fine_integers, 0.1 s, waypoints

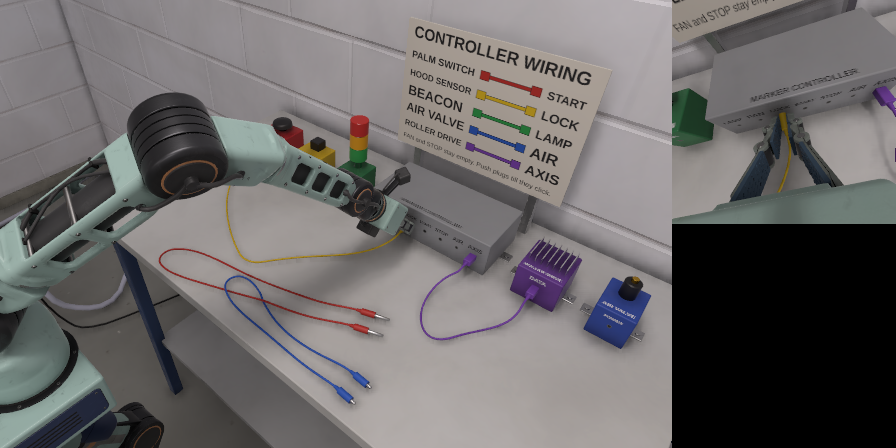R 736 -199 54, 70 1 -71, 1 -100 -1, 12. Base. Camera 20 -629 755, 57 50 -65, 66 -75 0
73636,-19939,5383,-28994,-64,-11893,1184,0,0,0

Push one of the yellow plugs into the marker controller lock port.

73253,-19914,5456,-29000,99,-11933,28,14,-1,0
